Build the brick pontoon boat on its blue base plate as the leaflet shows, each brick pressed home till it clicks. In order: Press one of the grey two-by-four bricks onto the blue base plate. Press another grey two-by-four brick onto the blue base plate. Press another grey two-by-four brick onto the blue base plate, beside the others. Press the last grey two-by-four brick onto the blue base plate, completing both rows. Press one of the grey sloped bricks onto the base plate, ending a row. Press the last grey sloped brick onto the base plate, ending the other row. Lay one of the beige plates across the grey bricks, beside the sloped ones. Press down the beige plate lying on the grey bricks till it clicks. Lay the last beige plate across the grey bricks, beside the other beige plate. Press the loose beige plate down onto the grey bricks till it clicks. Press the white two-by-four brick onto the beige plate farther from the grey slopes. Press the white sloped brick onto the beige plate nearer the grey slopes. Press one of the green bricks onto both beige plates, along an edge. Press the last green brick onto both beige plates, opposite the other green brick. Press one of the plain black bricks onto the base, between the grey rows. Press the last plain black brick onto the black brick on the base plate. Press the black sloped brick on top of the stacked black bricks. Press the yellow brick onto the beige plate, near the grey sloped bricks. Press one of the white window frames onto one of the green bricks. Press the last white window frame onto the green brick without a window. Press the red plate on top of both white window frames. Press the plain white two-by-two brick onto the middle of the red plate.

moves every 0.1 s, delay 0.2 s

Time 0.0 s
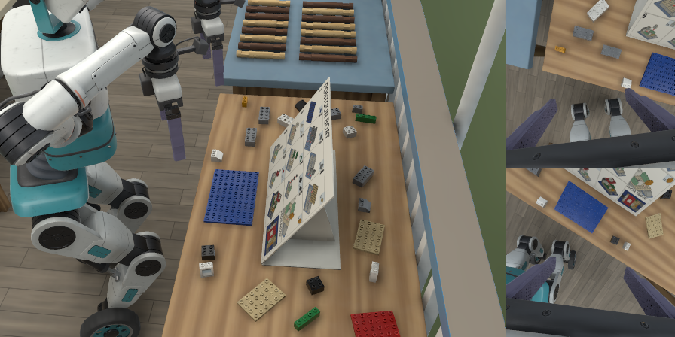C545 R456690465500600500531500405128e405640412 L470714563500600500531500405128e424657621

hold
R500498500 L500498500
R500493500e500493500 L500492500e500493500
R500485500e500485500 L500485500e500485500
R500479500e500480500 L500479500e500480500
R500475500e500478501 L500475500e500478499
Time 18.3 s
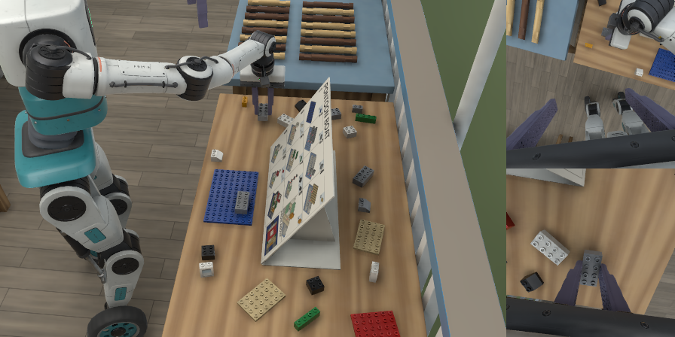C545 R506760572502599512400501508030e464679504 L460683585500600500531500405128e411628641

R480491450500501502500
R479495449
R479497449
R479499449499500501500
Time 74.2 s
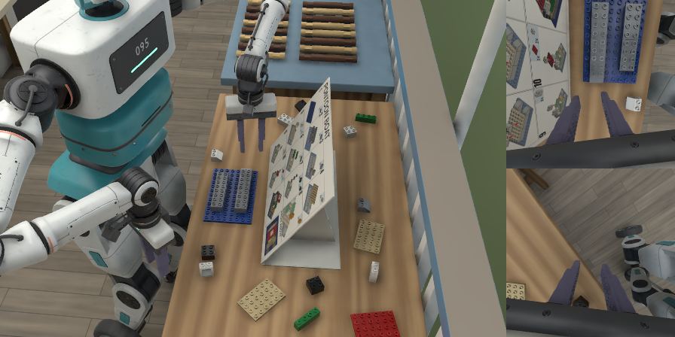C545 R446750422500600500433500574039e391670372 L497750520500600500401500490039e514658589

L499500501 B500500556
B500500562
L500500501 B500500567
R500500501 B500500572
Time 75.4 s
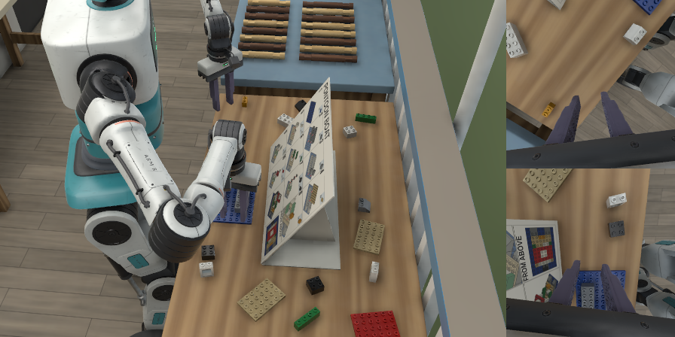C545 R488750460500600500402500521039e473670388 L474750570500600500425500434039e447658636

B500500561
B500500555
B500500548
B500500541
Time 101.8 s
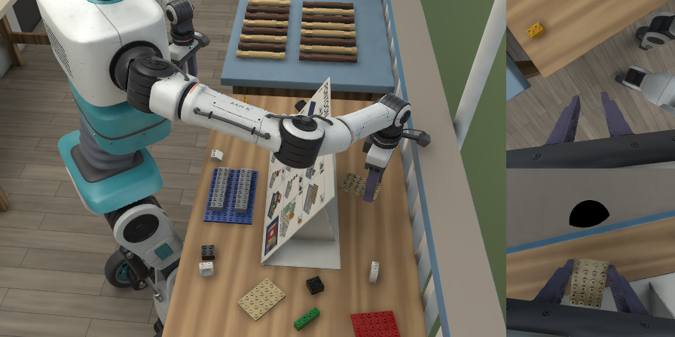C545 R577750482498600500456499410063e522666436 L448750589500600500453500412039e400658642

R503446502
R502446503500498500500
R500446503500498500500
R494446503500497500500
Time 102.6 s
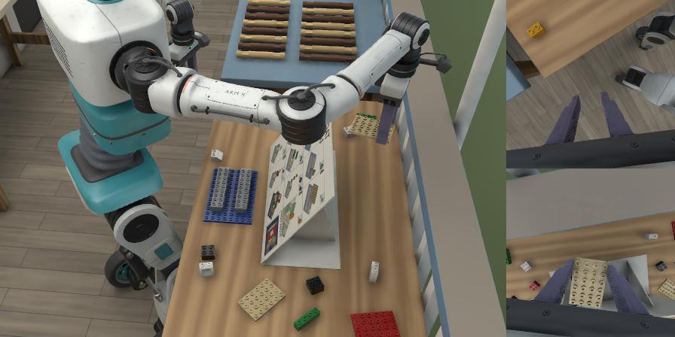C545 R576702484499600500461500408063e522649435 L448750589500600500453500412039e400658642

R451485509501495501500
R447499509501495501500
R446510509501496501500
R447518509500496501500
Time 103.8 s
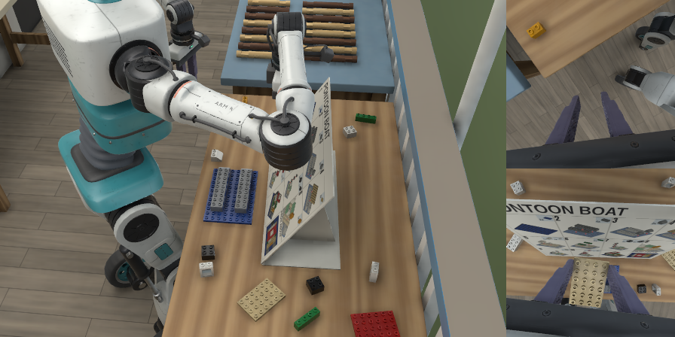C545 R517711495501600500482500402063e515653421 L448750589500600500453500412039e400658642

R469545505501496500500e504518507
R472547504501497500500e504521511
R476548504500498500500e505522514
R482547503500498500500e504521512
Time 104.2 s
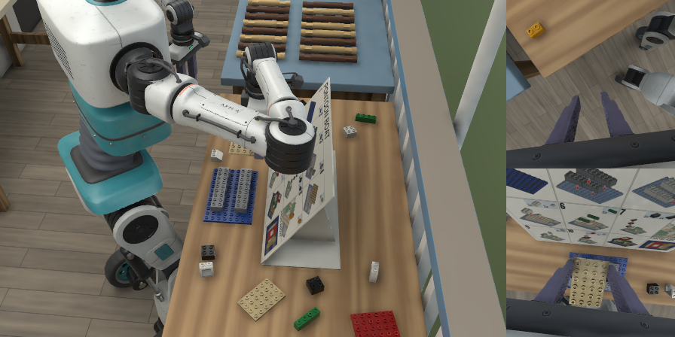C545 R502730497500600500488500401063e517659424 L448750589500600500453500412039e400658642

R487543502e501521509
R492535500
R495526499501499500500
R498513500
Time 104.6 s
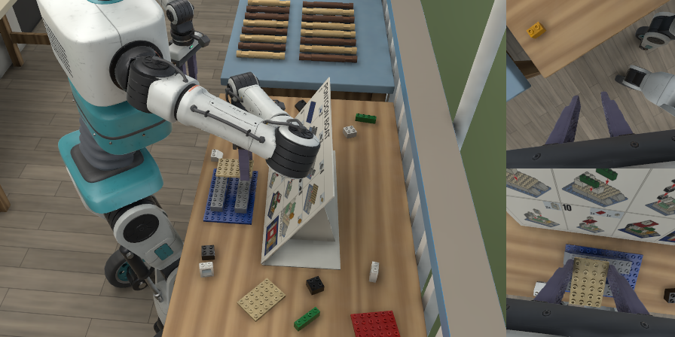C545 R494751499500600499491500400063e518669430 L448750589500600500453500412039e400658642

hold
R500500500
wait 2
R500501500
R500503501
R500505501
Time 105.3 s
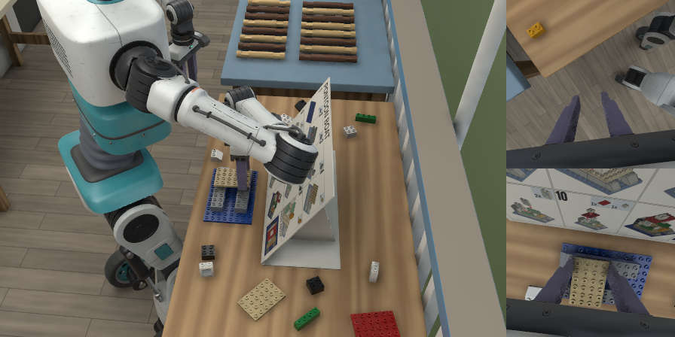C545 R492758498500600500491500400063e518672430 L448750589500600500453500412039e400658642

R500506500
R500505499
R500504500
R501504500500500500500
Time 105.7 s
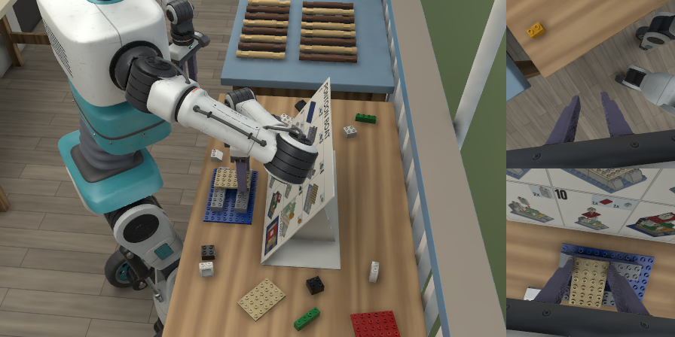C545 R492760499500600500491500400063e518673431 L448750589500600500453500412039e400658642

hold
R501502500
R501501500
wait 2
R500501500500500500510
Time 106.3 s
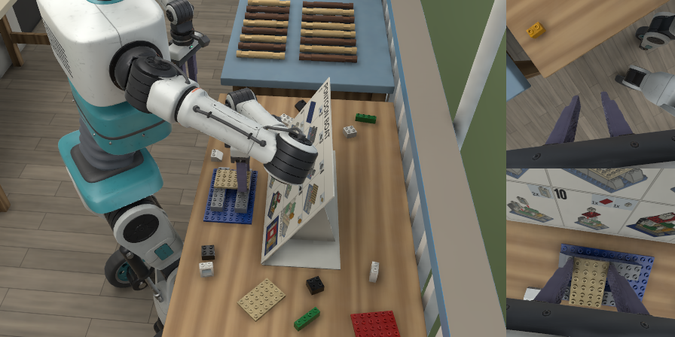C545 R492760499500600500491500400063e518673431 L448750589500600500453500412039e400658642

hold
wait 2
R500496499
R500489499
R500487500500505500500
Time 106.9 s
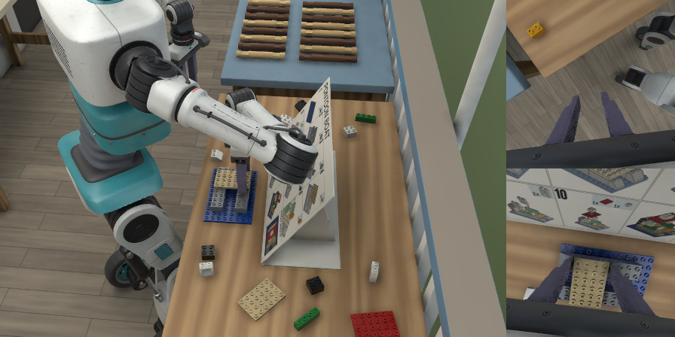C545 R492760499500600500491500400073e518673431 L448750589500600500453500412039e400658642

R499493501500512500500
R496498501500521500500
R494499500500532500500
R493499501500540500496
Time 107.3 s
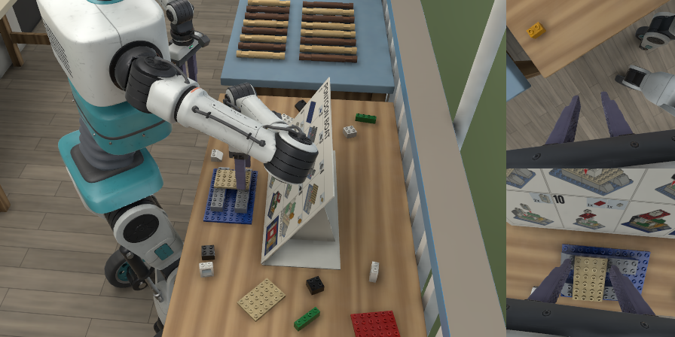C545 R492756499500600500483500402073e518672430 L448750589500600500453500412039e400658642

R493499501500542500500e499506503
R493500501500542500500e499506502
R493501501500542500500e498508501
R492501500500542500500e497510501
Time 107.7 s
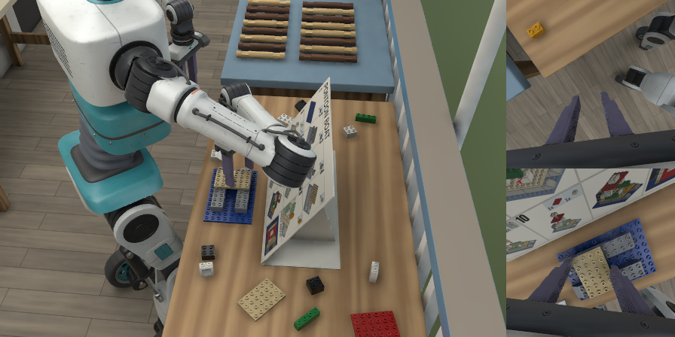C545 R489756499500600500433500426073e517675430 L448750589500600500453500412039e400658642

R493502501500542500500e497510501
R494502501500536500500
R496501500500527500500
R497501500500516500500
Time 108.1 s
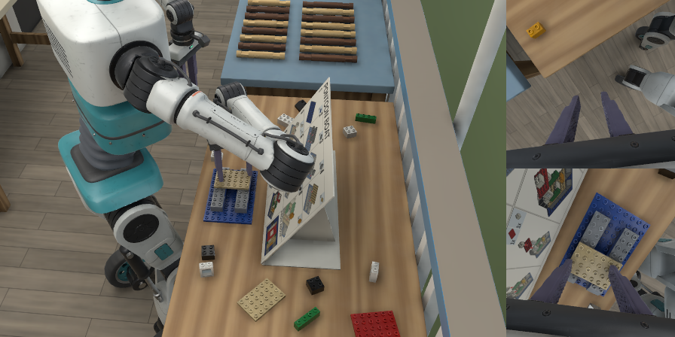C545 R486756499500600500402500481069e516679431 L448750589500600500453500412039e400658642

R499501500500506500500
hold
hold
R500504500
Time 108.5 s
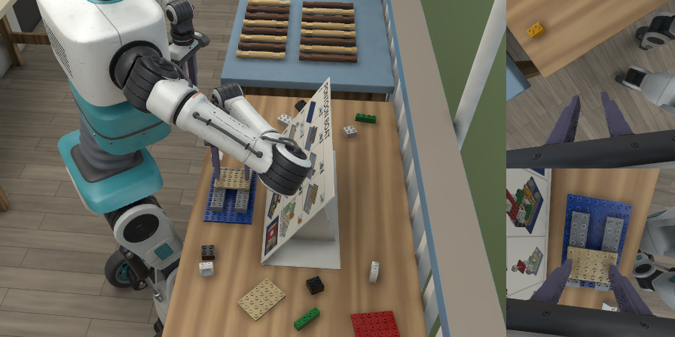C545 R485757499500600500400500509069e515681431 L448750589500600500453500412039e400658642

R500508500
R500513500500500503500
R500517500501500505500
R500518500
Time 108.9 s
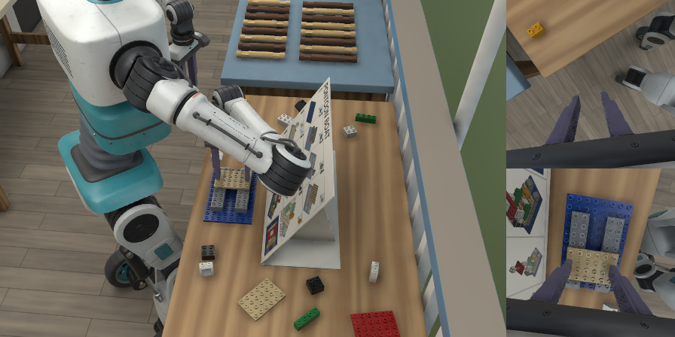C545 R485758499500600500400500508069e515681431 L448750589500600500453500412039e400658642

R499517500500500501500
R499517499499500497500
R501501500500500501500
hold
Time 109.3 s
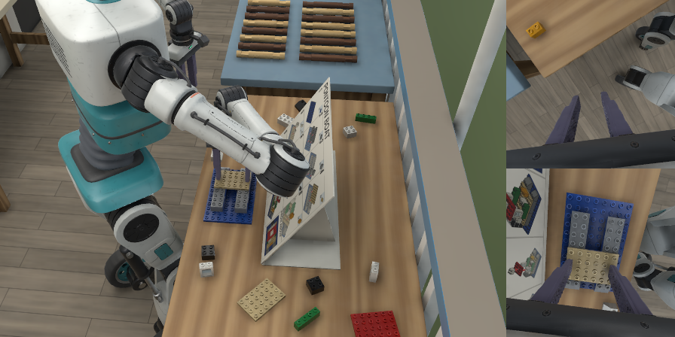C545 R485758499498600500400498509068e515681430 L447750589500600500453500412039e400658642

hold
hold
R499501500
hold
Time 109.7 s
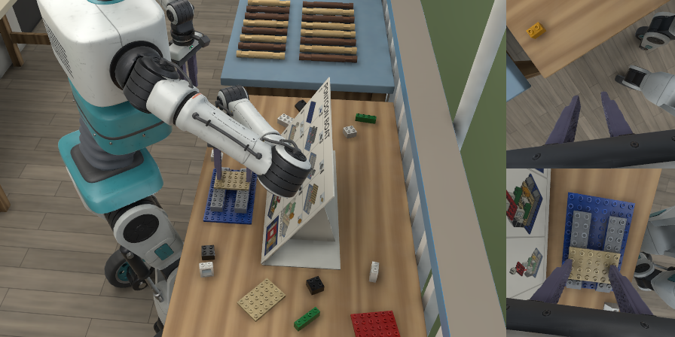C545 R486758499497600500400497509069e515681430 L448750589500600500453500412039e400658642

R499498500
R499492500
R506486499500498500500
R517482498500493499500
R523484498500491498500
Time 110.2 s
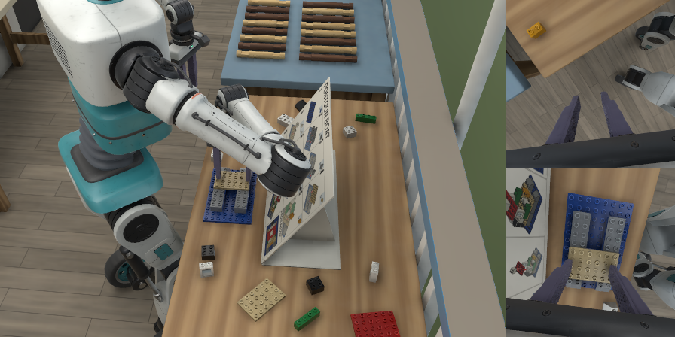C545 R485757499497600500400497509069e515680430 L448750589500600500453500412039e400658642

R523490498500493498500
R516495498500496499500
R507499499
hold
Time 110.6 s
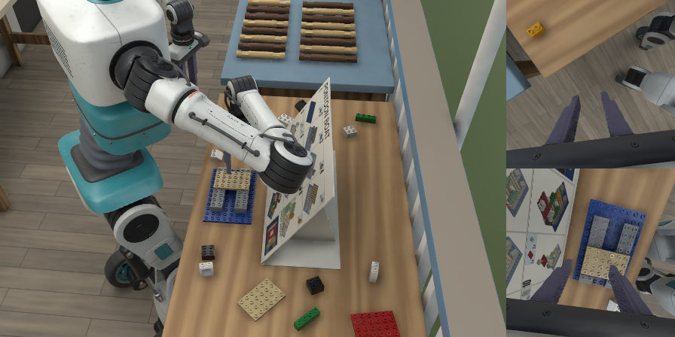C545 R494751498499600500400499498069e515675427 L448750589500600500453500412039e400658642

hold
hold
B496500500
B488500500
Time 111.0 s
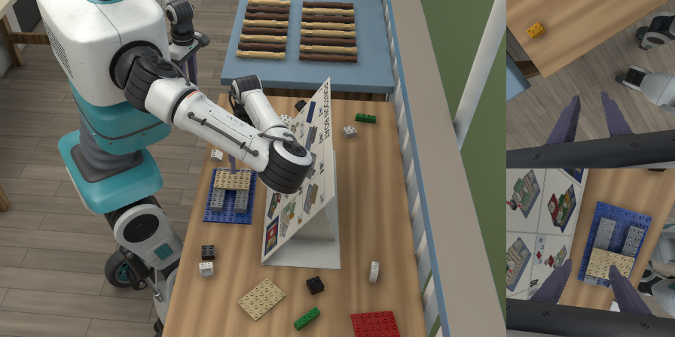C545 R496750498499600500400499497069e515674426 L448750589500600500453500412039e400658642

B481500500
R499499499 B483500500
B493500497
R502501501500499500500 B500500488
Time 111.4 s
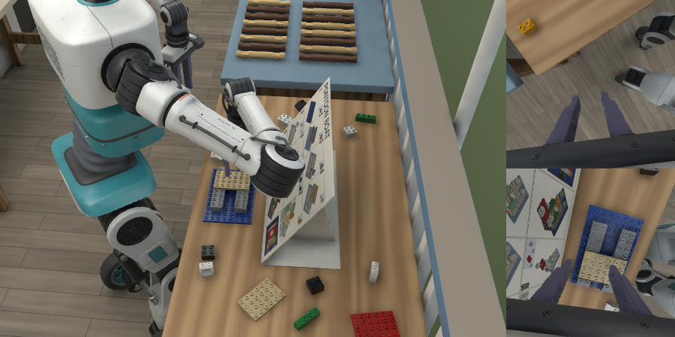C545 R491750495499600500400499497069e511674424 L443750586500600500453500412039e396658639

R502501501 B502500474
B501500459
R499500498 L500500499 B500500447
R500500499500501500500 B499500439
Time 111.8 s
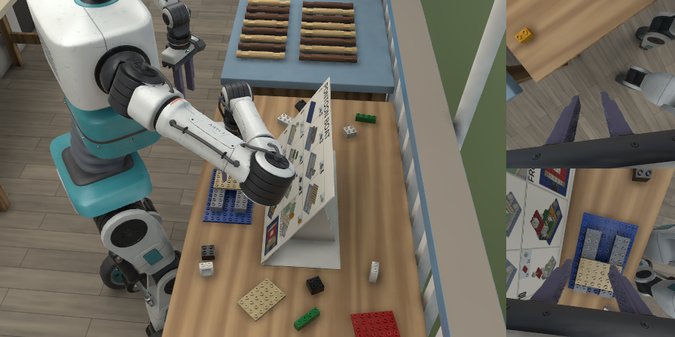C545 R490750490499600500400499501069e506674418 L447750583500600500448500415039e400658639

B500500433
L500500499 B500500429
B500500429
B500500433
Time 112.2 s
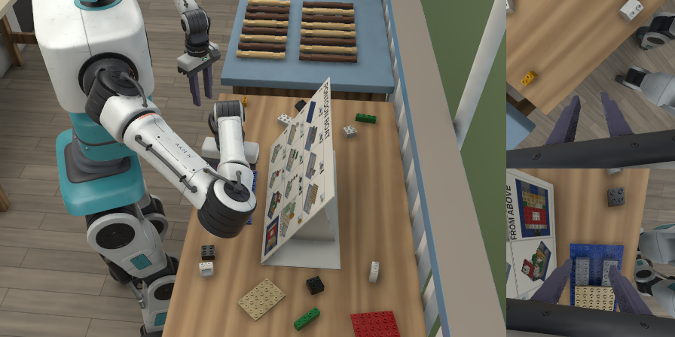C545 R485750473500600500402500522069e489674401 L461750573500600500432500426039e424658637

B500500440
B500500450
L500500501 B500500462
B500500475
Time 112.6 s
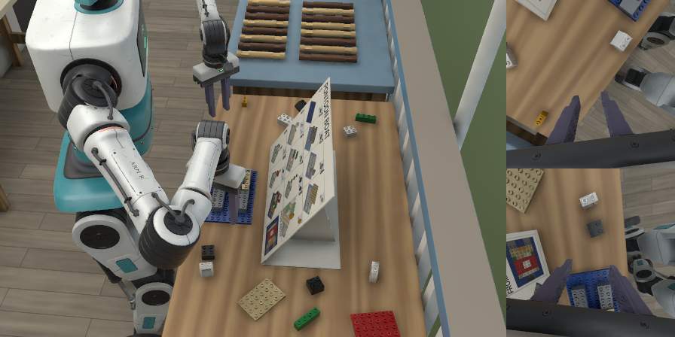C545 R477750457500600500409500541069e465674385 L474750560500600500419500441039e451658629

B500500489
R500500501 L499500501
hold
L500500500
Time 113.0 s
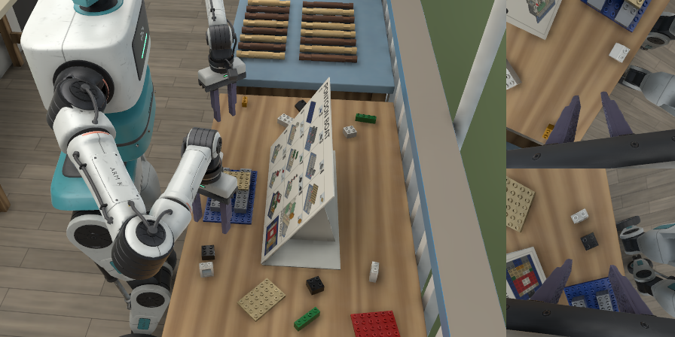C545 R474750452500600500411500546069e455674380 L477750555500600500416500446039e462658625

hold
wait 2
R506502489500494500513
R513503476500487500536
R517503464500478500500
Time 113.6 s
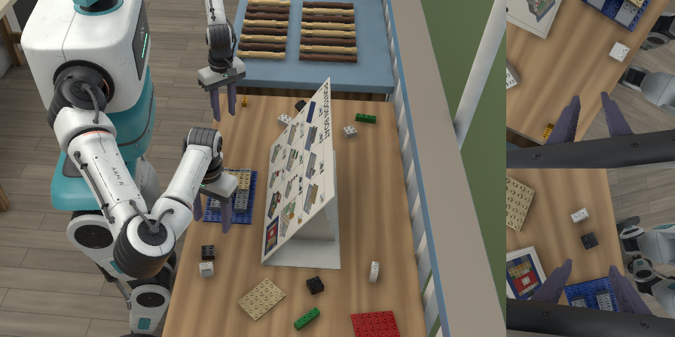C545 R474750453500600500411500546069e456674380 L477750555500600500416500446039e461658625

R520503456500469500539
R522503452500465499500
R523503451500464499500
R524505452500463500500
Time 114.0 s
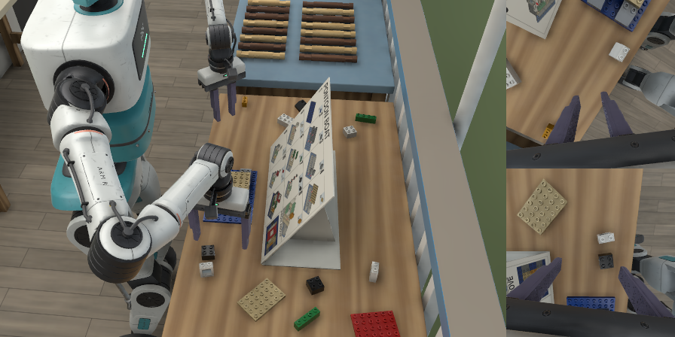C545 R481752438499600500401499515114e446667374 L477750555500600500416500446039e461658625

R526508455500464500500
R529513464500466499500
R529517476499470499500
R525518489499478500500
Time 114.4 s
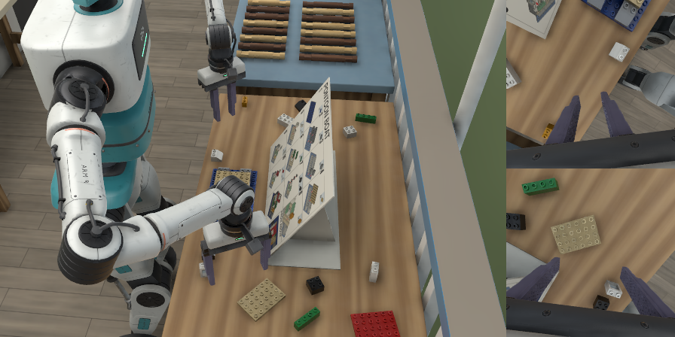C545 R492754417499600501408500461114e438662370 L477750555500600500416500446039e461658625

R518516499499487500500
R509509502
R503502501500499499500
hold
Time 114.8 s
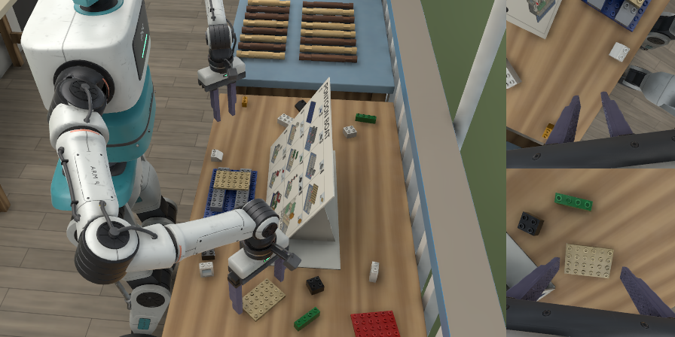C545 R503761411499600500426500433114e444666373 L477750555500600500416500446039e461658625

hold
R500504500
R501508499
R501511499
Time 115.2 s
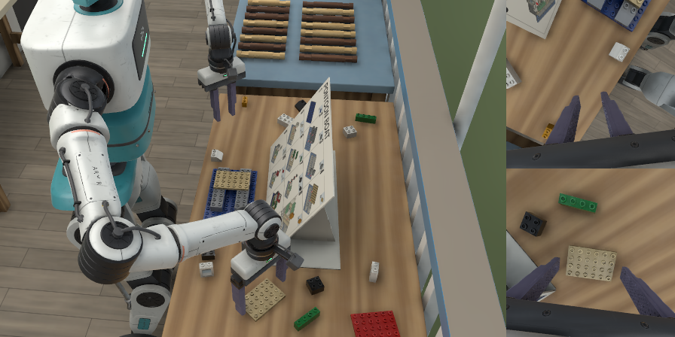C545 R504762411500600500427500432114e445667373 L477750555500600500416500446039e461658625

R500511500
R499508500
R500505500
hold
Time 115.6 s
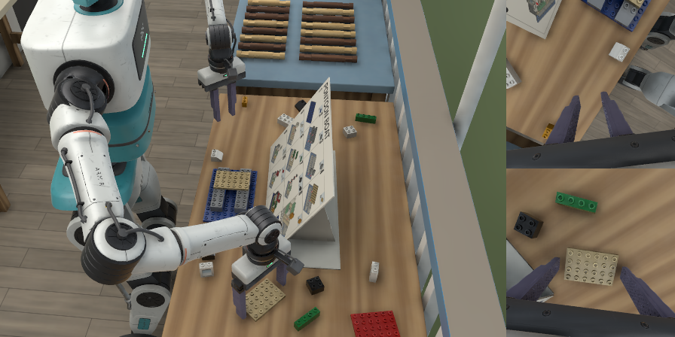C545 R504766411500600500427500432114e445668374 L477750555500600500416500446039e461658625

hold
R500500500499500500460
R500500500500500500460
R500500500500500500460
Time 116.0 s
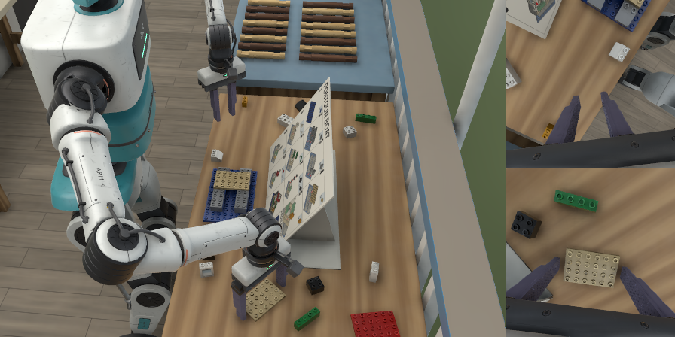C545 R504767411500600500427500432114e446669374 L477750555500600500416500446039e461658625

hold
R500500500500500500460
R500500500500500500490
R500500500500500500490
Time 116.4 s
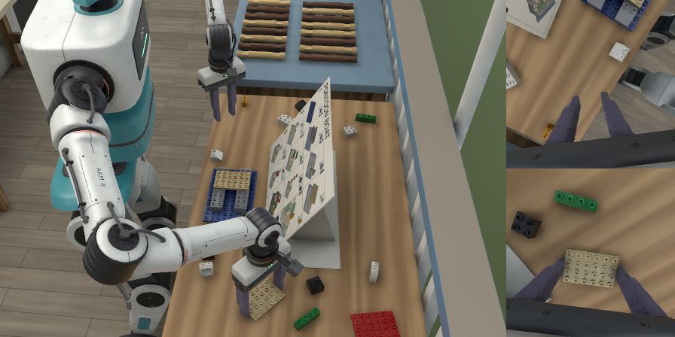C545 R504767411500600500427500432095e446669374 L477750555500600500416500446039e461658625

R500500500500500500490
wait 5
R500494500 L511501503500499500503
R497488500 L524502506500497500508
R483482501500504500500 L536502508500494500500
R469480506500508500500 L544501509500492500511
R465481519500512500500 L548500510500491500500
